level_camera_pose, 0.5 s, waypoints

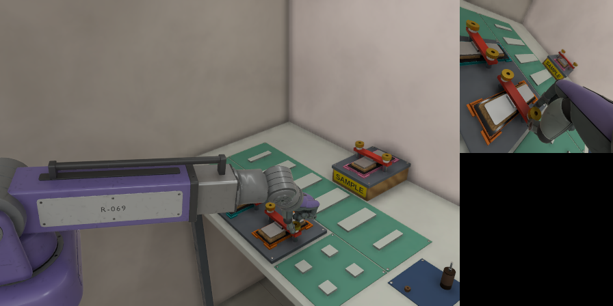R 122 705 826, -1 100 0, 59 0 81, 1, tips 13 32 121, 16 65 122, 7 32 72, -8 28 66, -17 31 57. Base. Camera 766, -3 50 87, 100 7 0
R530676457499600500559500581001t500500500i500500500m500500500r500500500l500500500 B500500500

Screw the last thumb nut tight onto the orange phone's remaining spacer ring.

R531676457500600500589500546000t510541475i508458479m500501498r500501497l500500501
